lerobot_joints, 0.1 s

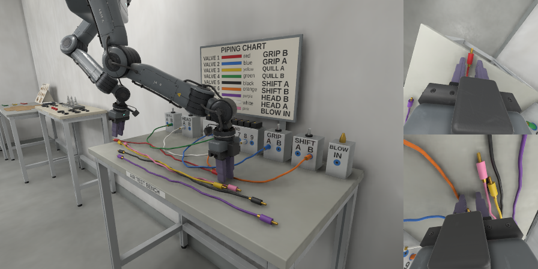R joints 5 2 26 66 4 -69 26, 395 -428 17, 2 -3 -100, -83 -55 0, 25. L joints -48 -1 -34 98 56 -59 123, -20 118 43, -21 11 -97, 57 82 -3, 27. Torso joints 725. Base. Camera 215 -1103 344, 15 95 -26, 99 -16 -3
{"right_j1.pos": 4.8, "right_j2.pos": 1.8, "right_j3.pos": 26.4, "right_j4.pos": 65.9, "right_j5.pos": 4.0, "right_j6.pos": -69.0, "right_j7.pos": 26.1, "right_grip.pos": 26, "left_j1.pos": -48.0, "left_j2.pos": -0.6, "left_j3.pos": -34.2, "left_j4.pos": 98.4, "left_j5.pos": 56.2, "left_j6.pos": -59.1, "left_j7.pos": 123.4, "left_grip.pos": 28, "t1.pos": 725.1, "forward.pos": 0.0, "left.pos": 0.0, "turn_left.pos": 0.0}

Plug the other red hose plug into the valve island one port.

{"right_j1.pos": 5.3, "right_j2.pos": 1.2, "right_j3.pos": 24.4, "right_j4.pos": 64.9, "right_j5.pos": 5.3, "right_j6.pos": -68.2, "right_j7.pos": 26.9, "right_grip.pos": 27, "left_j1.pos": -47.8, "left_j2.pos": -0.9, "left_j3.pos": -34.3, "left_j4.pos": 96.9, "left_j5.pos": 55.9, "left_j6.pos": -57.2, "left_j7.pos": 125.0, "left_grip.pos": 28, "t1.pos": 725.2, "forward.pos": 0.0, "left.pos": 0.0, "turn_left.pos": 0.0}
